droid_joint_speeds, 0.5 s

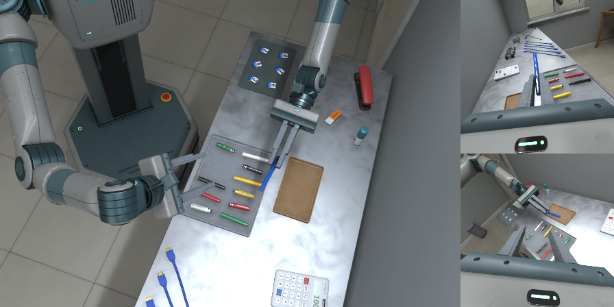R joints 70 10 -31 72 -85 100 165, 672 39 288, -22 79 -58, 88 -9 -46, 60. L joints 99 67 -128 109 -127 -12 24, 663 259 132, 61 -73 -31, -78 -63 -6, 12. Torso joints 635. Camera 1089 -159 1263, -39 25 -89, 44 90 6

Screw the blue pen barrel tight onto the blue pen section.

[0.00, 0.00, 0.00, 0.00, 0.00, 0.00, 0.00, 0.53, 0.11, -0.06, -0.15, -0.14, 0.15, 0.43, 0.18, 1.00, 0.000]
